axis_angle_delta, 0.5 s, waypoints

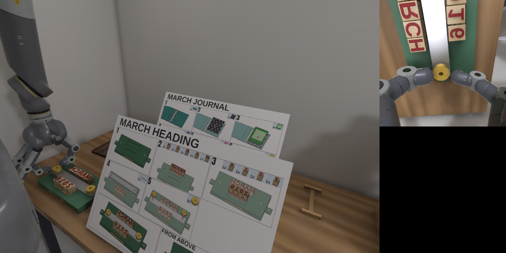R 271 419 842, 0 0 -100, -100 -6 0, 25, tips 0 -26 158, 30 122 159, 0 23 160, -30 125 157. Base. Camera 159 -292 1265, 67 62 -42, 69 -73 2

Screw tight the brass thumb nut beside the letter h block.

position: 0.0 -0.1 -0.2; rotation: 0.00 0.00 1.00 28.7; gripper: 0.3; thumb: 0.0 0.5 -0.2; index: 0.0 0.0 0.0; middle: 0.0 -0.7 -0.2; ring: 0.0 -0.4 0.4
base: 0.0 0.0 0.0
